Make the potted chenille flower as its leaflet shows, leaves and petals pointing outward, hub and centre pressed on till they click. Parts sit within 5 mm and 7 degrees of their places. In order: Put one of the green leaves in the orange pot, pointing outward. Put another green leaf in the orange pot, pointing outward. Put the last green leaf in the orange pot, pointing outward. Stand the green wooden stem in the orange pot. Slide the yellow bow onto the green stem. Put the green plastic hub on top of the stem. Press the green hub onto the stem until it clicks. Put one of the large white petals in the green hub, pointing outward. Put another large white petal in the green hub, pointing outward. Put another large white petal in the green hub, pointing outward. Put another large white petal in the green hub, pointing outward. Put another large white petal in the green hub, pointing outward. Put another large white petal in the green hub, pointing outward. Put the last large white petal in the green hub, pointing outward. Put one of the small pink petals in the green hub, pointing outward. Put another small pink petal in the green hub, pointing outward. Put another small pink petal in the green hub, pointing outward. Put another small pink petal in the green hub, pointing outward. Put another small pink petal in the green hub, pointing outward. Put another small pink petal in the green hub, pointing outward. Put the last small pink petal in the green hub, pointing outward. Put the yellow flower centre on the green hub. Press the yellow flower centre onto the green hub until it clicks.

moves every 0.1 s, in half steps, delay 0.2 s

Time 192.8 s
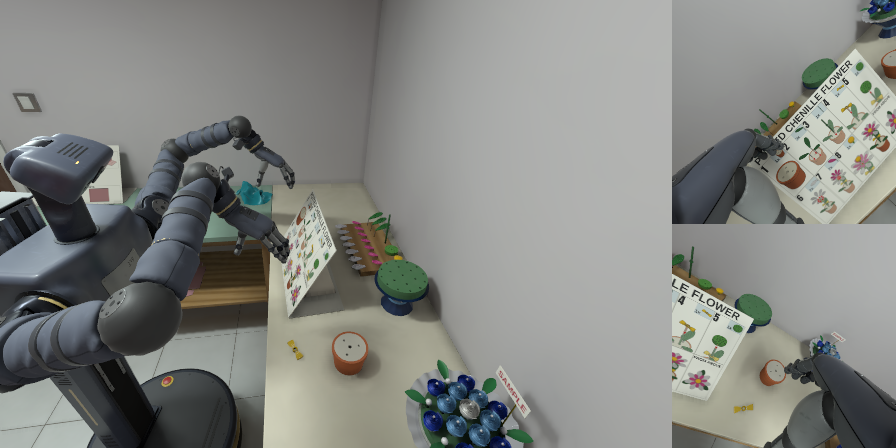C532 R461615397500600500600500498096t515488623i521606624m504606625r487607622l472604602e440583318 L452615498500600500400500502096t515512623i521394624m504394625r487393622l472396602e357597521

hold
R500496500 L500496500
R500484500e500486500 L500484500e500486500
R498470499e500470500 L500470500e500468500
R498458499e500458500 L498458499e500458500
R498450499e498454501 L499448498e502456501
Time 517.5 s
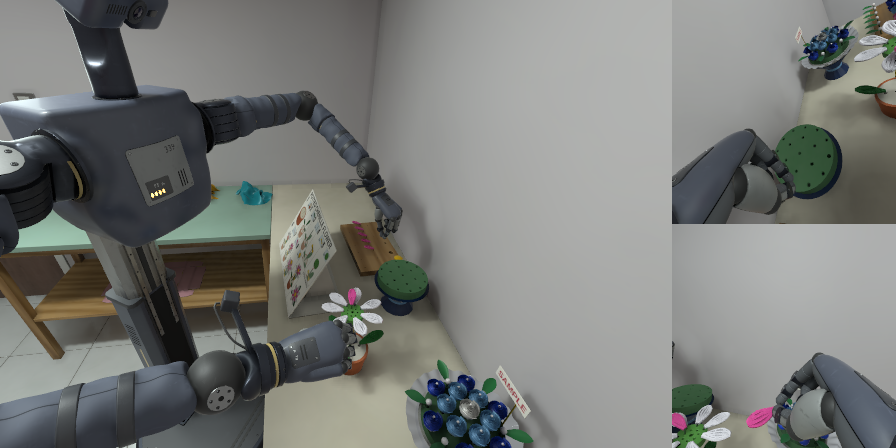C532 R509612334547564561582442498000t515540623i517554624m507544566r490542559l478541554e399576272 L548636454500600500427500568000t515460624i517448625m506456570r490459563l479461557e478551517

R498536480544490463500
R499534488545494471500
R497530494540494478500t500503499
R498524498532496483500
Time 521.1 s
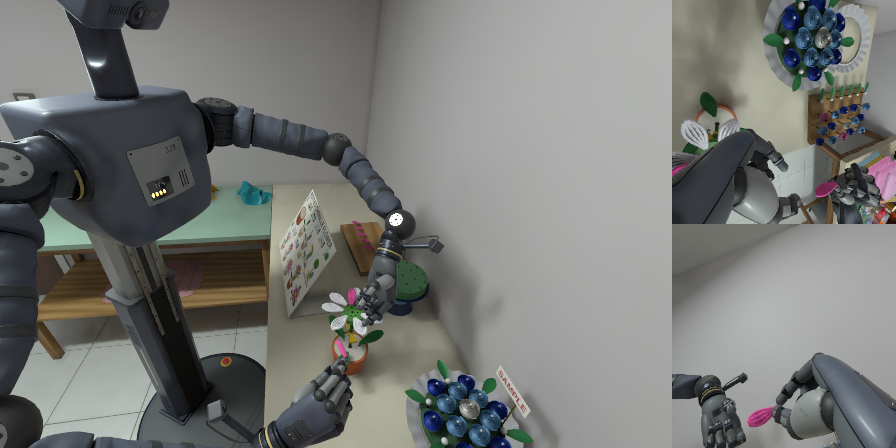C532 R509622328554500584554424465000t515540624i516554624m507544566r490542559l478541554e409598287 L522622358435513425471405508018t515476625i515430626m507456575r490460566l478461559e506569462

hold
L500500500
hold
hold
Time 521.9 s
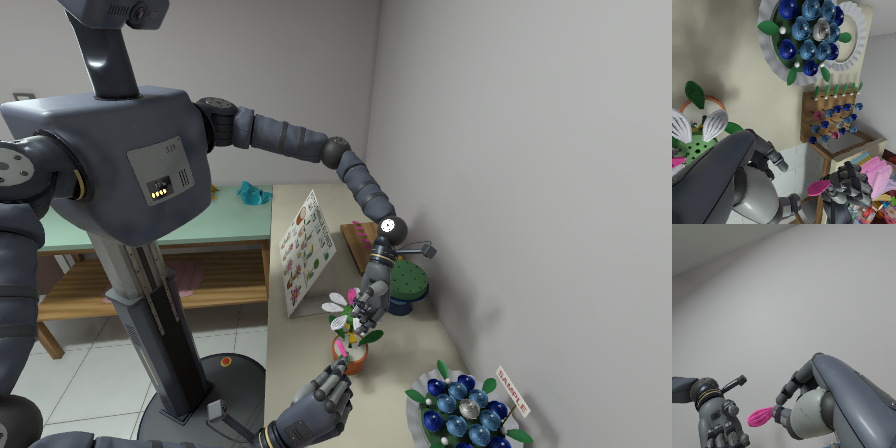C532 R509622328554500584554423465000t515540624i516554624m507544566r490542559l478541554e409598287 L519623354438509422473404511018t515476625i515430626m507456575r490460566l478461559e505572462

hold
hold
hold
L490500481498502502500
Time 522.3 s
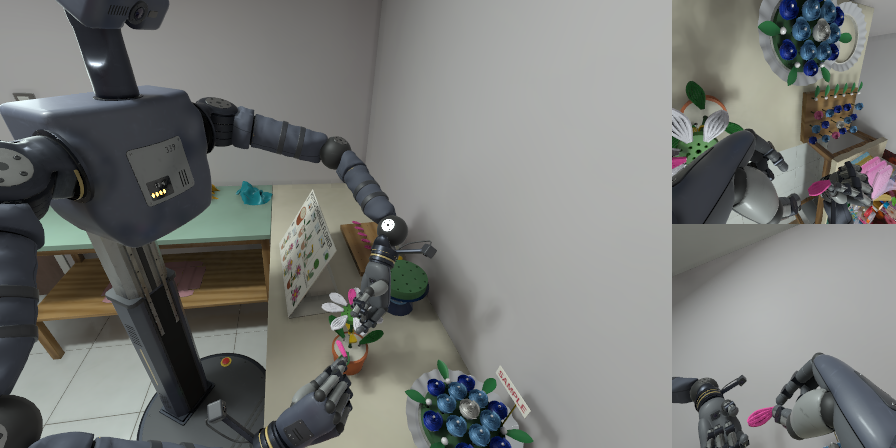C532 R509622328554500584554423465000t515540624i516554624m507544566r490542559l478541554e409598287 L519623354438509422473404511018t515476625i515430626m507456575r490460566l478461559e505572463

L480500464498504504500
L473500456501504506500
L473500456501504506500
L476502466
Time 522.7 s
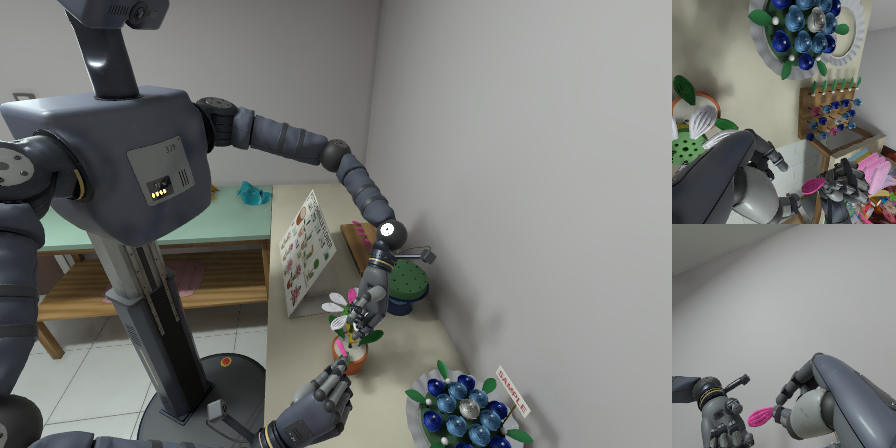C532 R509622328554500584554423465000t515540624i516554624m507544566r490542559l478541554e409598287 L516623349436507423475404512018t515476625i515430626m507456575r490460566l478461559e505573459

L482502478
L489502489
hold
hold
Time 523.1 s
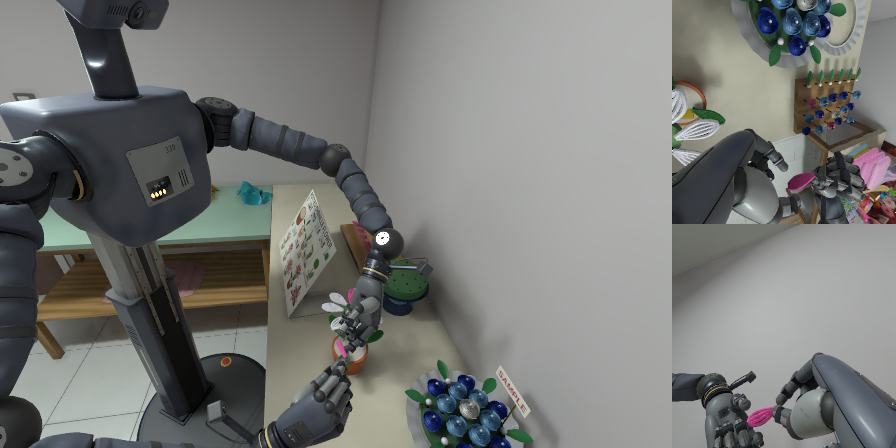C532 R509622328554500584554424465000t515540624i516554624m507544566r490542559l478541554e409598287 L512624342435506424477403512018t515476625i515430626m507456575r490460566l478461559e505574453

hold
Rt501503499i500498500 L498500498500498502500e502494498
L496500496498498504500
L491500493498498504500
Rt501503499i501497499 L491502493500498504500
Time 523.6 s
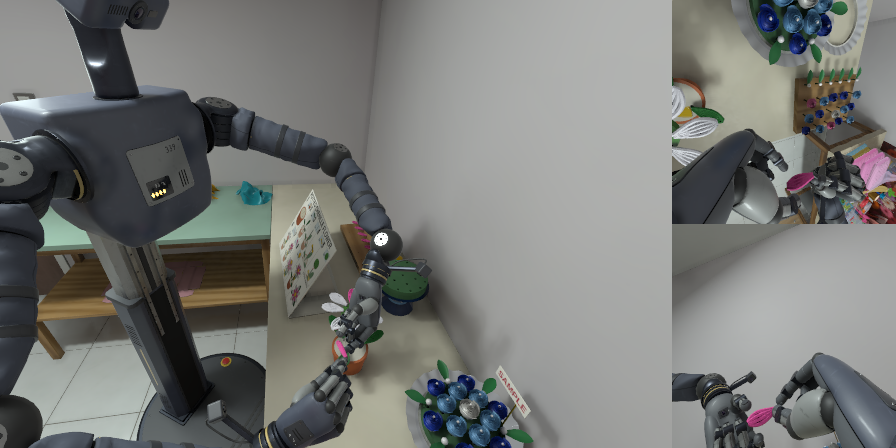C532 R509622328554500584554423465000t515540623i516555625m507544566r490542559l478541554e409598287 L511624342436505424478403512018t515476625i515430626m507456575r490460566l478461559e505574453

L491500493
L493500493
Ri500497499
hold
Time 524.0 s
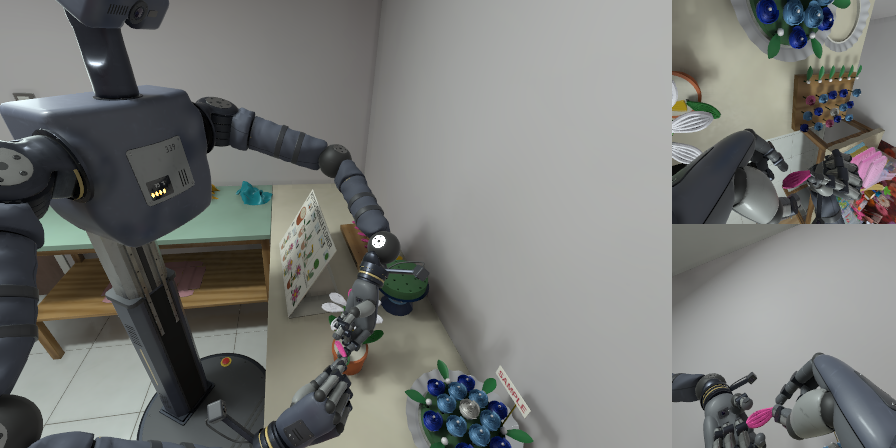C532 R509622328554500584554424465000t516540623i517554625m507544566r490542559l478541554e409598287 L510624340436503423480403512018t515476625i515430626m507456575r490460566l478461559e505574452

hold
Lt500494500i500505500
L500500500
Lt500494500i500505500
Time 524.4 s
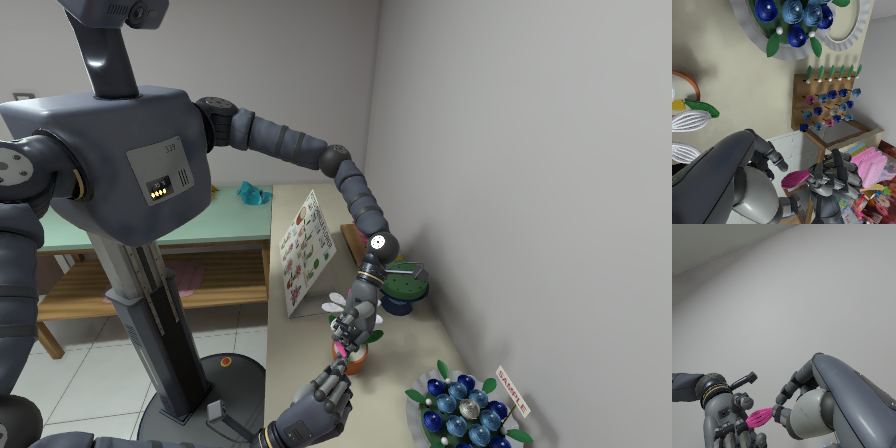C532 R509622328554500584554424465000t516540623i516554625m507544566r490542559l478541554e409598287 L509624340436503423480403512018t515476625i515430626m507456575r490460566l478461559e505574452

Lt500495500i500505500
Lt500495500i500505500
Lt500495500i500505500
Lt500494500i501506500
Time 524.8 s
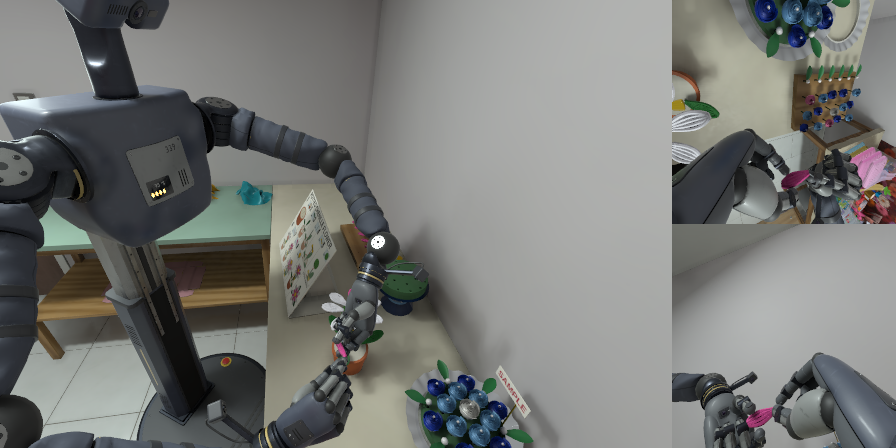C532 R509622328554500584554424465000t516540623i516554625m507544566r490542559l478541554e409598287 L509624340436503423480403512008t515469625i515436626m507456575r490460566l478461559e505575452

Lt501496499i501504499m500500499
Lm500500498r500500498l501500499
Li500504498m500500497l501500498
Lt500497499m500500497r500499498
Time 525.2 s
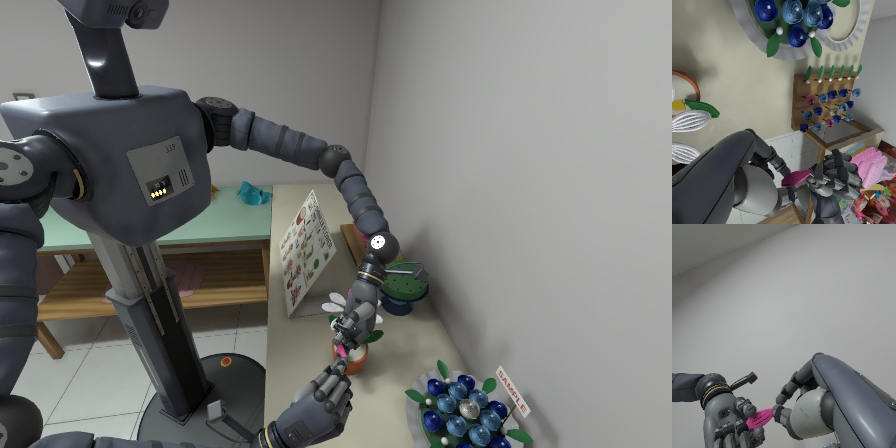C532 R509622328554500584554423465000t516540623i516554625m507544566r490542559l478541554e409598287 L509624340436503423480403512004t515466625i516439626m507456574r490460566l478461559e505575452

hold
hold
Rt500501500i500498500
Rt500501500i500499500
Rt500498500i500501500
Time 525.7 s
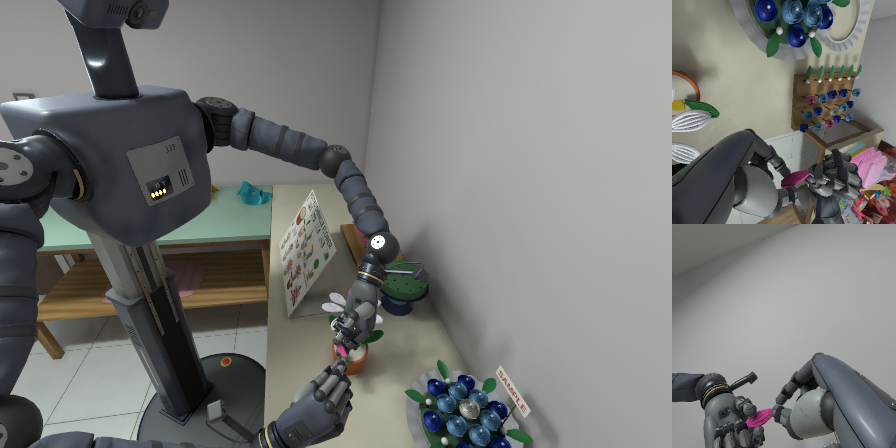C532 R509622328554500584554423465000t516540623i516554625m507544566r490542559l478541554e409598287 L509624340436503423480403512004t515466625i515439626m507456571r490459563l479461557e505575452

Rt500497500i500503500
Rt500496500i499505500
Rt500492500i499509500m500500502r500500502l500500501
Rt500490500i499510500r500500503l501498503
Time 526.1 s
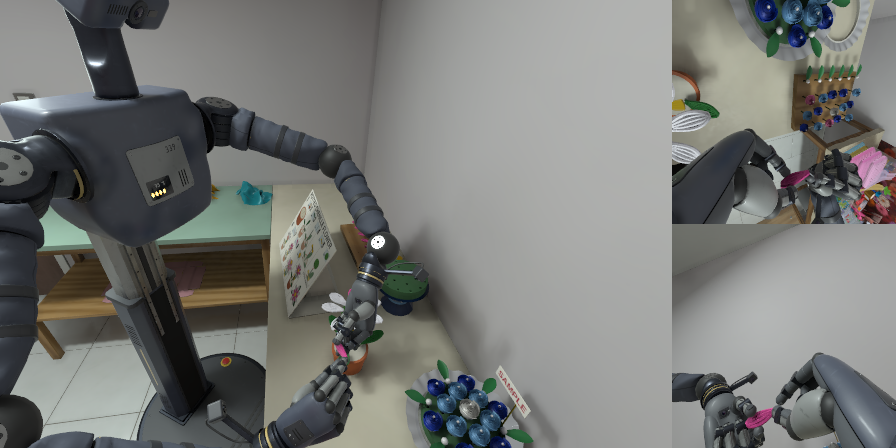C532 R509622328554500584554423465000t515538624i516555625m507544566r490542559l478541554e409598287 L509624340436503423480403512004t515466625i515439626m507456571r490459563l479461557e505575452

Rt500491500i499508500r500500504
Rt500494501m499500502l500500502
Rr500500502l500500502
Ri500501500m500500502r500500502
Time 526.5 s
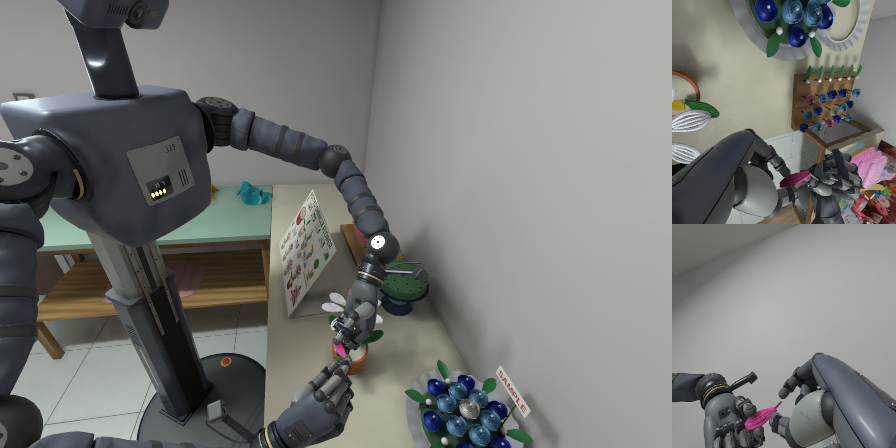C532 R509622328554500584554424465011t515529624i515566625m507544568r490541562l479539556e409598287 L509624340436503423480403512004t515466625i515439626m507456571r490459563l479461557e505575452

Rm500500502l500500502
R495500494m500500502r500500502l500500501
R488500483m500500502l501500501
R481498470m500500502r500499501
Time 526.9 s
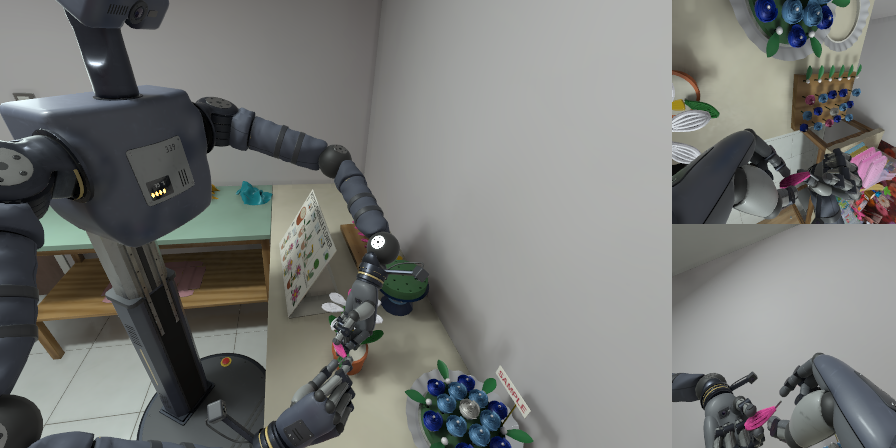C532 R509622328554500584554424465015t515526625i515568625m506544570r490541564l478540558e409598287 L509624340436503423480403512004t515466625i515439626m507456571r490459563l479461557e505575452

R476498462m500500502
R476500462m500500502
R479500468
R486500479
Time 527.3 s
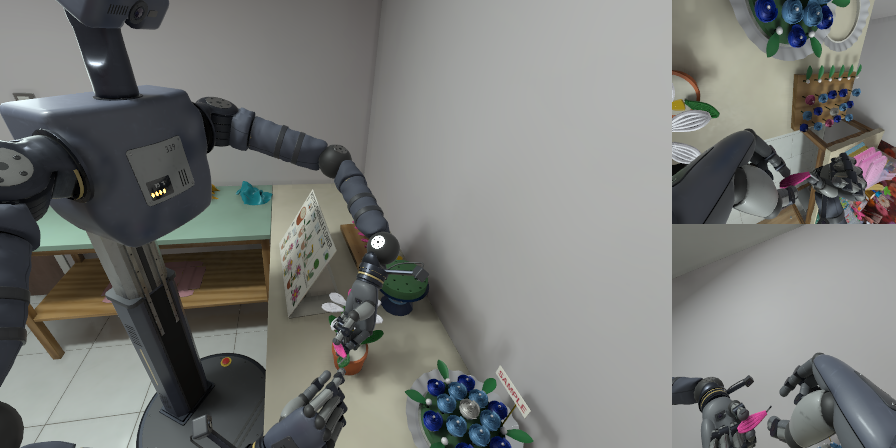C532 R504622321554500584554424465015t515526625i515568625m506544573r490540566l479540559e406596285 L509624340436503423480403512004t515466625i515439626m507456571r490459563l479461557e505575452

hold
hold
hold
hold
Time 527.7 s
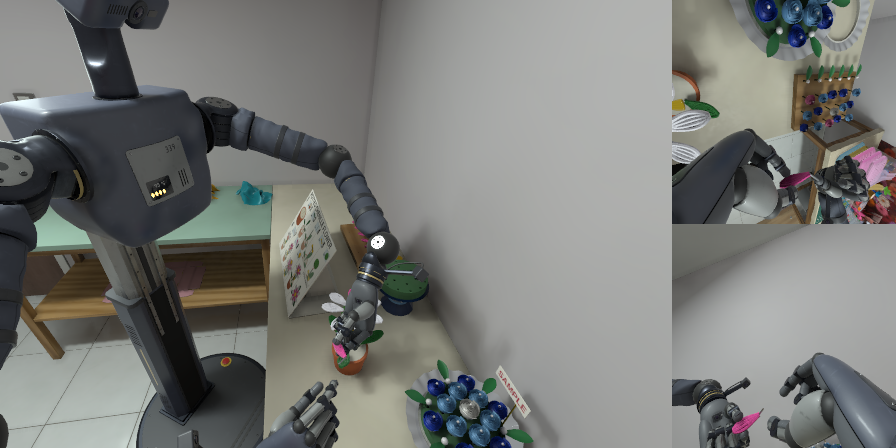C532 R502622317554500584554423465015t515526625i515568625m506543574r490540566l479540559e404595283 L509624340436503423480403512004t515466625i515439626m507456571r490459563l479461557e505575452

L505494512504504504500
L509486525510510503500
L505478544521512492500
L496474563530510479500
L487474574539506468500e514396541
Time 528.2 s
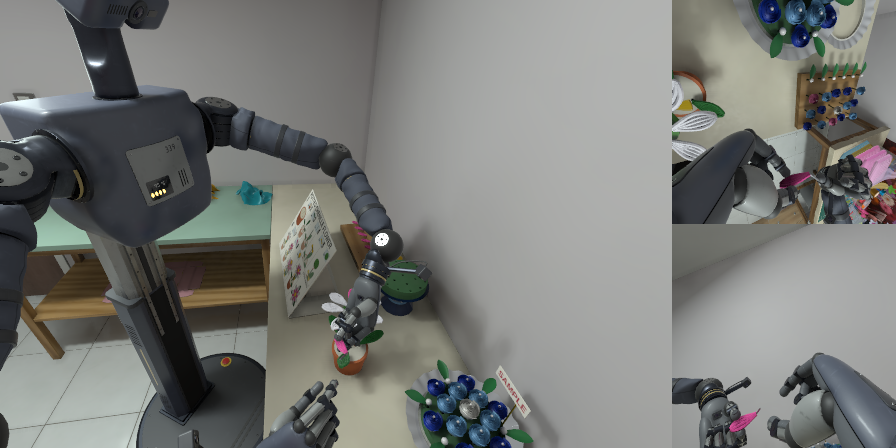C532 R502622317554500584554424465015t515526625i515568625m506543574r490540566l479540559e404595283 L510623343434505425482402509004t515466625i515439626m507456571r490459563l479461557e505573452

L484478578544502461500e509382533
L486482574546498457500e499380514
L489490567546494455500
L492496559548490459500
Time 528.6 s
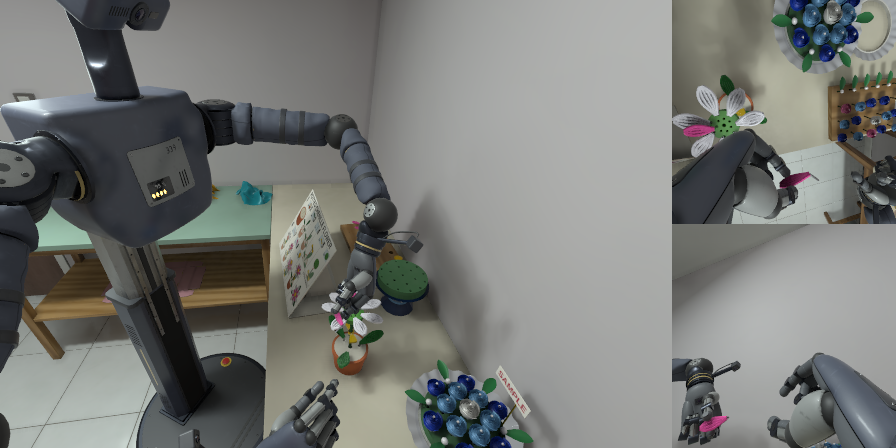C532 R502622318554500584554423465015t515526625i515568625m506543574r490540566l479540559e404595283 L508619358435539434461409484004t515466625i515439626m507456571r490459563l479461557e508552460

L493496551550486461500
L497500545552484462500t500497499i500503499m500500499r500500499l500500499
L498502540553482464500
L498502534551482469500t500497500i500502501m500500504r500501503l500500502
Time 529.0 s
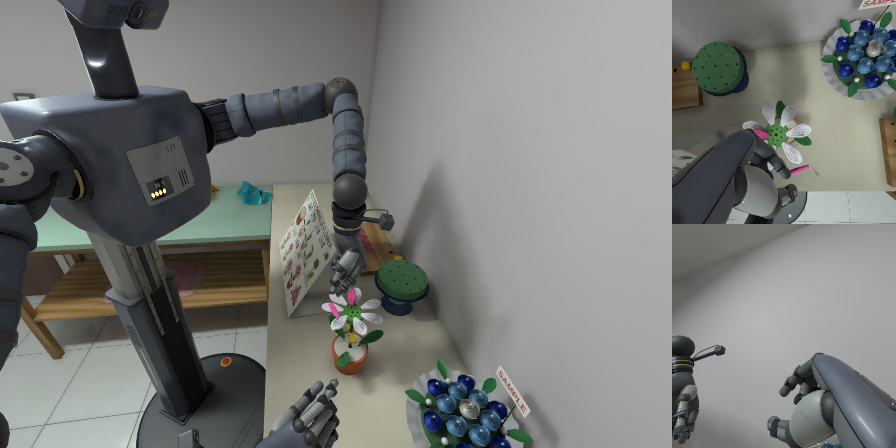C532 R502622318554500584554423465015t515526625i515568625m506543574r490540566l479540559e404595283 L507619372458576451439436452000t515464624i516442625m507456571r490459563l479461557e506531456

L498502518534488480500l500500503
Lt500498501i500502501r500500503
Lt500497500i501505500
L500502502500500500500t500496500i501505499
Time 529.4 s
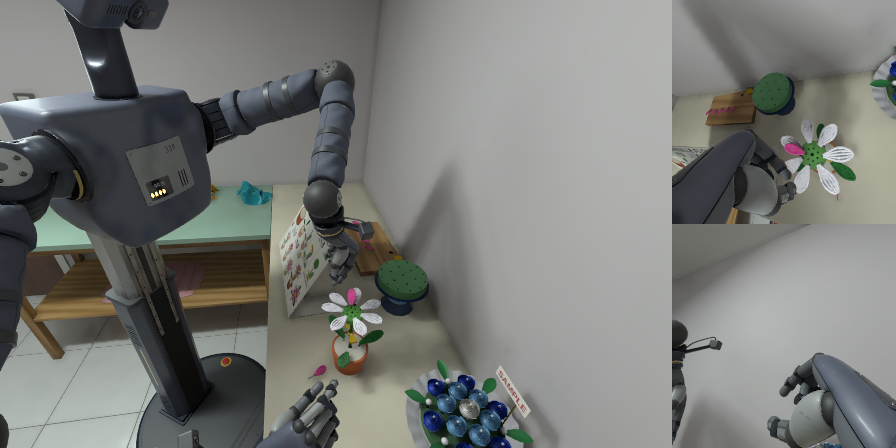C532 R502622317554500584554423465015t515526625i515568625m506543574r490540566l479540559e404595283 L508620380481595476436470429000t515461624i516444626m507456573r490460565l479461559e502523440

Lt500497499m500500499r500500499l500500499
Lt500497499i500504499m500500497r500500498l500500498
Lt500497499r500500497
L500500500m500500497l500500498
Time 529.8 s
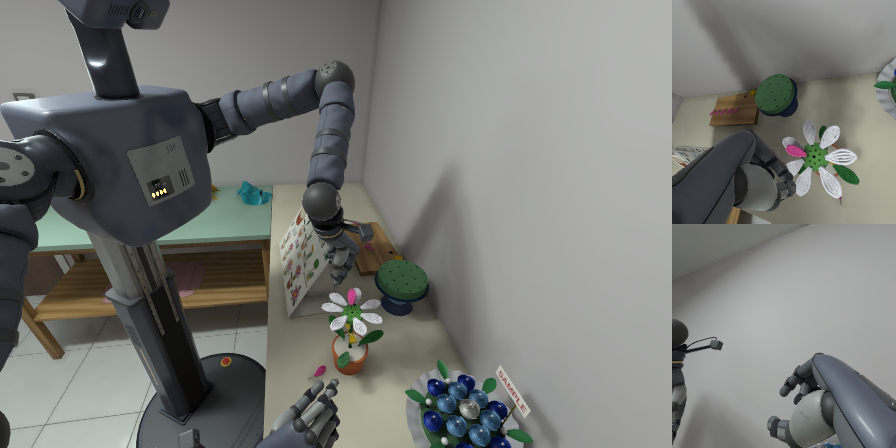C532 R502622318554500584554423465015t515526625i515568625m506543574r490540566l479540559e404595283 L508620381482596477436471429000t515459625i517447626m507456574r490460566l479461559e502523439

Rt500502500 Lt500497499
R497498510494494499500t500503499 Lt500496499r500499499
R492496523484484498500t500507498i500495499m500500498r500500498l500500499
R487492533474472497500t500502500i500497500m500500501r500500501l500499500
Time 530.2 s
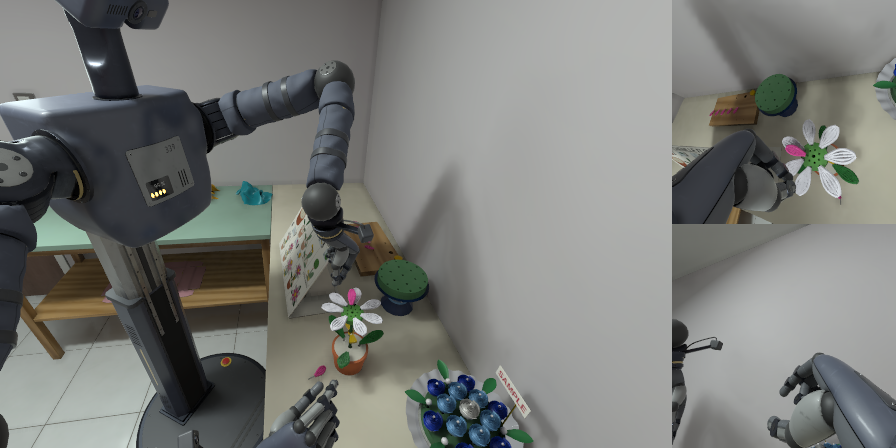C532 R502622317554500584554424465015t515526625i515568625m506543574r490540566l479540559e404595283 L508620380482596477436471429000t515459624i516447626m507456571r490460563l478461557e502523440

R482492544463464496500t500502500i500499500m500500501r500500501
R481494552457462492500t500503500i500498500m500500498r500500498l500500498 Li501504499
R480496556453460491500t500499500i500499500m499500500r500500501l500500501
R478498559451460491500t500503499i500495499m500500499r500500499l500501499
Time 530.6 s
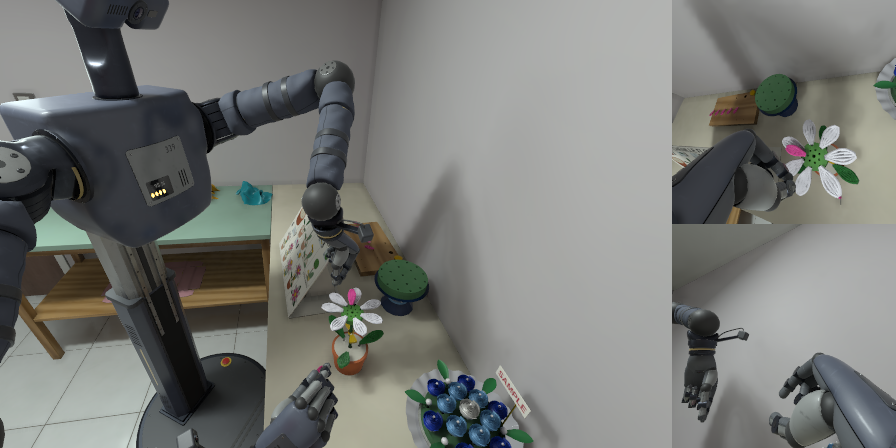C532 R499622325538515591556418490009t515530624i515566625m507543574r490540566l479539559e407590281 L508620380482596477436471429000t515459624i516447626m507456570r490459563l478461557e502523440

R478500559451462489500t500498501i500502501m500500502r500500502l500500502 Lt500496499
R478504561450466487500t500503500i500498500m500501500r500500499l501500500 Li500504499
R480510560450468485500t500504499i500497499m500500497r500500497l501500498
R480516558448468483500t500498500i500499500m500500501r500500501l501500500
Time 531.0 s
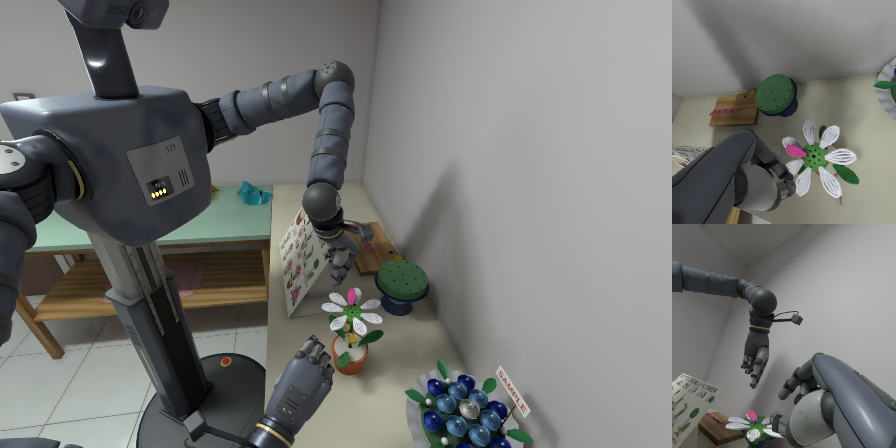C532 R493623337514546587546419536006t515532624i515563625m506543573r490540565l478539559e413580278 L508620380482596477436471429000t515459625i517448626m507456570r490459563l478461557e502523440

R478522559448470483500l500500501e536442502
R478530559448474481500i500503501m500500502r500500502
R480538556447478477500m500500501
R481550554447480475500
